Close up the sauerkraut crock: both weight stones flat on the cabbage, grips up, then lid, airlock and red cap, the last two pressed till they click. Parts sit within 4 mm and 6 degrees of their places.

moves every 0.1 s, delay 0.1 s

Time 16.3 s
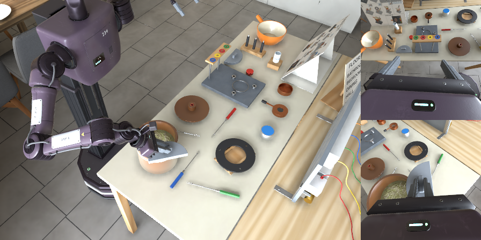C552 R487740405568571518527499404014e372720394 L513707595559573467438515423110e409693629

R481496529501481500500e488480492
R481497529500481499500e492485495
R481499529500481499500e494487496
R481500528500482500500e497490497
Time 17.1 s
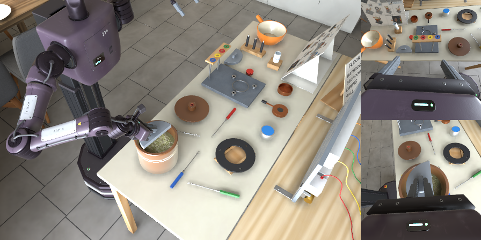C552 R471741430547571552574500433014e366708389 L513707595559573467438515423110e409693629

R492508510500493500500e501503501
R496503504e502501500
R498500501
hold
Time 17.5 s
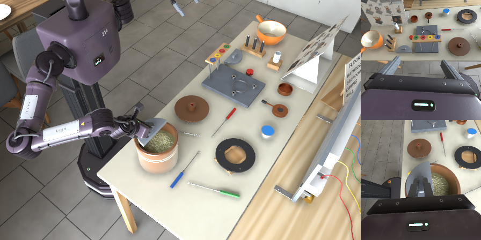C552 R468744435541571557581500442014e367708389 L513707595559573467438515423110e409693629

hold
hold
R499503500
R499507500500499499500
R498508500
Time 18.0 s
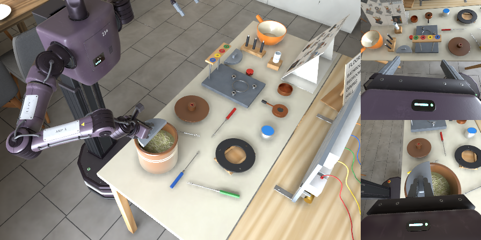C552 R468745435541571557581500442014e366708389 L513707595559573467438515423110e409693629

R498508500
R499511500
R499514500
R499515500
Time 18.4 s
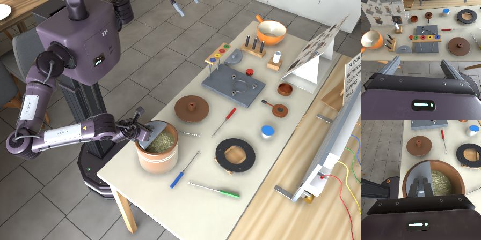C552 R468751435541571557582499442014e366710390 L513707595559573467438515423110e409693629

R499515499
R498515499
R498514500
R499511500
